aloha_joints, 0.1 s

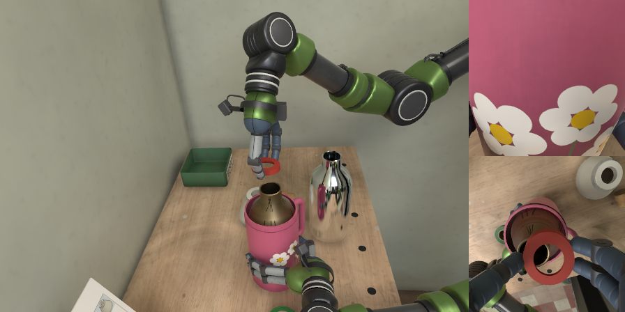R joints -31 63 66 31 -99 140, 641 187 298, 0 1 -100, -10 -99 -1, 44, tips 0 -30 144, 12 31 146, -12 31 146. L joints 23 14 81 83 -108 10, 628 209 79, 72 -67 -18, -69 -73 0, 104, tips 0 59 146, 12 -62 146, -12 -62 146. Torso joints 618. Camera 507 735 686, 28 -79 -54, -96 -26 -11
[0.409, 0.248, 1.418, 1.456, -1.879, 0.171, 0.82, 0.000, 0.059, 0.146, 0.012, -0.062, 0.146, -0.012, -0.062, 0.146, -0.546, 1.091, 1.146, 0.548, -1.730, 2.449, 0.35, 0.000, -0.030, 0.144, 0.012, 0.031, 0.146, -0.012, 0.031, 0.146, 0.618]

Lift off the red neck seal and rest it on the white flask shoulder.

[0.409, 0.249, 1.416, 1.457, -1.879, 0.175, 0.70, 0.000, 0.013, 0.141, 0.012, -0.024, 0.145, -0.012, -0.024, 0.146, -0.454, 1.080, 1.165, 0.595, -1.777, 2.392, 0.33, 0.000, -0.029, 0.145, 0.012, 0.029, 0.146, -0.012, 0.030, 0.146, 0.618]
